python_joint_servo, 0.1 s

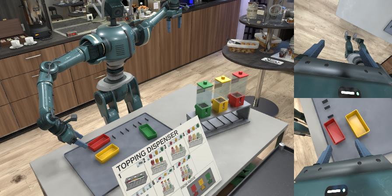R joints 92 84 -122 54 -35 78 -115, 363 -589 95, 20 55 -81, 94 -35 0, 73. L joints 155 65 -114 116 -50 111 -127, 301 292 430, 0 0 -100, 0 -100 0, 110. Torso joints 493. Base. Camera 1203 -1037 831, -58 64 -50, 77 64 -6
right.servo_j([1.599, 1.460, -2.128, 0.943, -0.613, 1.368, -2.000])
right.gripper.move(0.073)
left.servo_j([2.714, 1.127, -1.998, 2.017, -0.874, 1.929, -2.225])
left.gripper.move(0.110)
torso.move(0.493)
base.move(0.000, 0.000, 0.000)

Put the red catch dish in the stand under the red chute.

right.servo_j([1.591, 1.426, -2.113, 1.024, -0.686, 1.417, -2.105])
